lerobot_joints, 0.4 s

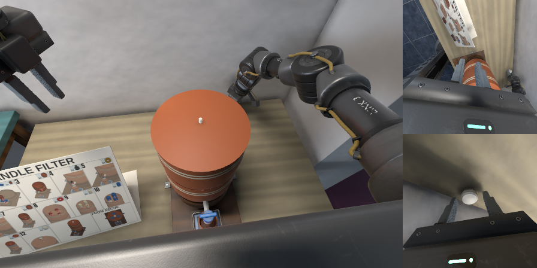R joints 77 13 -119 40 -44 17 84, 691 -222 33, 17 18 -97, -71 71 0, 58. L joints 143 35 -109 130 -71 40 -115, 382 221 471, 0 0 -100, 87 -49 0, 24. Torso joints 735. Base. Head -7 57. Camera 120 -9 717, 54 -7 -84, -13 -99 0
{"right_j1.pos": 76.5, "right_j2.pos": 12.9, "right_j3.pos": -119.1, "right_j4.pos": 40.3, "right_j5.pos": -43.6, "right_j6.pos": 16.5, "right_j7.pos": 84.0, "right_grip.pos": 53, "left_j1.pos": 142.9, "left_j2.pos": 34.6, "left_j3.pos": -109.5, "left_j4.pos": 129.9, "left_j5.pos": -70.8, "left_j6.pos": 40.3, "left_j7.pos": -114.6, "left_grip.pos": 22, "t1.pos": 734.8, "forward.pos": 0.0, "left.pos": 0.0, "turn_left.pos": 0.0, "pan.pos": -7.5, "tilt.pos": 57.3}

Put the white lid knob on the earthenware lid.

{"right_j1.pos": 75.3, "right_j2.pos": 12.0, "right_j3.pos": -119.5, "right_j4.pos": 37.9, "right_j5.pos": -42.8, "right_j6.pos": 17.2, "right_j7.pos": 83.5, "right_grip.pos": 53, "left_j1.pos": 142.9, "left_j2.pos": 34.6, "left_j3.pos": -109.4, "left_j4.pos": 129.9, "left_j5.pos": -70.8, "left_j6.pos": 40.3, "left_j7.pos": -114.6, "left_grip.pos": 22, "t1.pos": 734.8, "forward.pos": 0.0, "left.pos": 0.0, "turn_left.pos": 0.0, "pan.pos": -7.5, "tilt.pos": 57.3}
